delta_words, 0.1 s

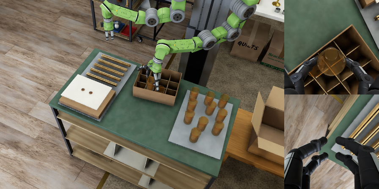R -194 1335 1544, 0 100 0, 20 0 -98, 15, tips 19 -15 146, 18 15 147, -18 15 146, -18 -15 147. L 88 1310 1116, -27 94 -20, -57 0 82, 126, tips 18 98 131, 18 -104 128, -18 -34 149, -18 34 149. Base. Camera 1482, 3 79 61, 100 -3 0

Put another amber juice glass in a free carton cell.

R right 0 close 1t500500500i500500500m500501500r500500500 L right 1 down 30 tipaway 0t500500500i500500500m500517497r500484497 B500500500
